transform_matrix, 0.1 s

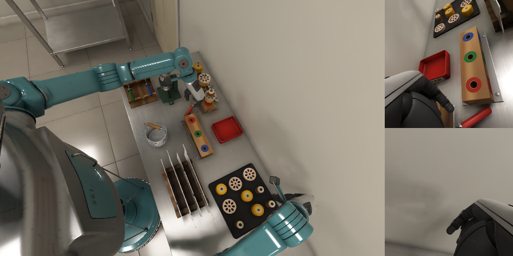R 625 -340 196, 14 23 -96, 86 -52 0, 37, tips 15 11 124, 15 82 125, 6 44 74. L 594 172 85, -9 18 -98, -39 90 20, 16, tips 15 -25 124, 15 -69 126, 7 -44 74. Base. Camera 317 -204 822, 26 32 -91, 84 -53 5
right matrix: 0.497 0.856 0.142 0.625 0.824 -0.517 0.233 -0.340 0.273 0.001 -0.962 0.196; gripper: 0.037; thumb: 0.015 0.011 0.124; index: 0.015 0.082 0.125; middle: 0.006 0.044 0.074
left matrix: -0.916 -0.392 -0.089 0.594 -0.402 0.897 0.184 0.172 0.008 0.205 -0.979 0.085; gripper: 0.016; thumb: 0.015 -0.025 0.124; index: 0.015 -0.069 0.126; middle: 0.007 -0.044 0.074
base: 0.000 0.000 0.000

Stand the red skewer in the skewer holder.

right matrix: 0.497 0.856 0.142 0.625 0.824 -0.517 0.234 -0.340 0.274 0.001 -0.962 0.196
left matrix: -0.899 -0.410 -0.152 0.594 -0.434 0.879 0.199 0.173 0.052 0.245 -0.968 0.071; index: 0.015 -0.070 0.126
